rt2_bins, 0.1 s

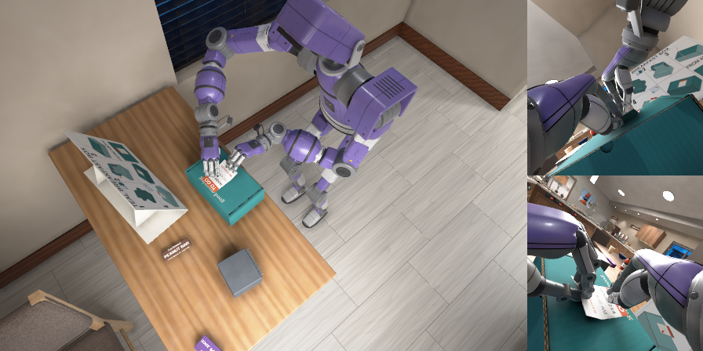R 507 -81 119, 27 42 -87, 47 73 50, 0, tips 14 40 124, 21 49 125, 4 49 125, -12 51 122. L 446 -77 112, 82 4 -57, -57 -3 -82, 0, tips 15 -39 124, 21 -50 125, 4 -51 124, -12 -47 121. Base. Camera 769 497 1291, -30 -35 -89, -78 62 2

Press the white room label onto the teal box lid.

0 128 128 123 128 128 128 255 128 128 128 128 128 128 128 128 128 128 128 128 128 128 128 128 128 128 255 128 128 128 128 128 128 128 128 128 128 128 128 128 128 128
